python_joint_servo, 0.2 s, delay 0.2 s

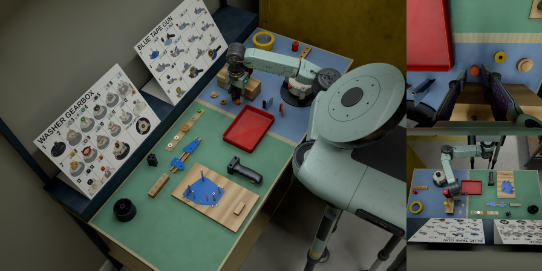R joints 79 102 -77 97 -76 101 -69, 669 -242 46, -1 0 -100, 100 0 -1, 30. Torso joints 571. Base. Camera 39 728 1343, 40 -45 -80, -82 -56 -10
arm.servo_j([1.370, 1.788, -1.346, 1.687, -1.320, 1.768, -1.204])
arm.gripper.move(0.030)
torso.move(0.571)
base.move(0.000, 0.000, 0.000)

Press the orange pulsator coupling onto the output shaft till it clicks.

arm.servo_j([1.377, 1.758, -1.376, 1.715, -1.351, 1.736, -1.195])
